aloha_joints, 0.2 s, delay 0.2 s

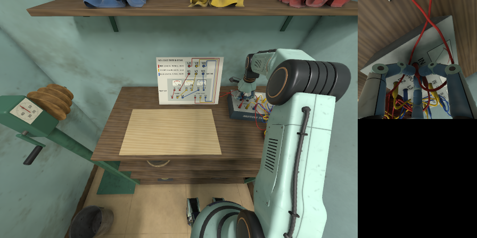R joints 14 39 68 -9 58 58, 608 -198 997, 9 -19 -98, 37 -90 21, 7, tips 0 -13 130, 10 6 130, -9 6 130. Torso joints 279. Base. Camera 45 210 1521, 60 -1 -80, -1 -100 0
[0.249, 0.689, 1.186, -0.158, 1.007, 1.012, 0.05, 0.000, -0.013, 0.130, 0.010, 0.006, 0.130, -0.009, 0.006, 0.130, 0.279, 0.000, 0.000, 0.000]

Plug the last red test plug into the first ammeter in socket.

[0.248, 0.718, 1.185, -0.163, 0.983, 1.019, 0.00, 0.000, 0.000, 0.122, -0.006, -0.004, 0.117, 0.007, -0.004, 0.117, 0.279, 0.000, 0.000, 0.000]
